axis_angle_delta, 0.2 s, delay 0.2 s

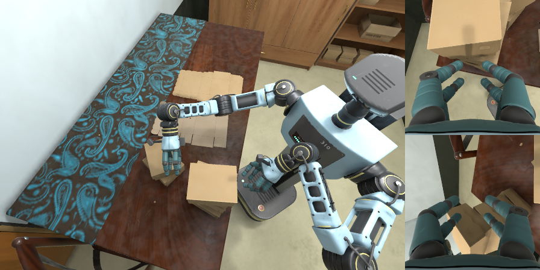R 640 -183 287, 32 73 -61, -32 -53 -79, 44, tips 19 -30 131, 19 30 131, -19 30 131, -19 -30 131. L 410 -4 289, 62 -14 -77, -52 -81 -27, 32, tips 19 24 131, 19 -24 131, -19 -24 131, -19 24 131. Camera 669 71 961, -26 -43 -86, -87 49 2

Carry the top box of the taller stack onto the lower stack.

right position: -1.9 2.5 -1.0; rotation: 0.75 0.53 -0.38 6.4; gripper: 4.4; thumb: 0.0 0.0 0.0; index: 0.0 0.0 0.0; middle: 0.0 0.0 0.0; ring: 0.0 0.0 0.0
left position: 1.1 -1.0 -1.0; rotation: 0.77 -0.51 -0.39 1.0; gripper: 3.2; thumb: 0.0 0.0 0.0; index: 0.0 0.0 0.0; middle: 0.0 0.0 0.0; ring: 0.0 0.0 0.0
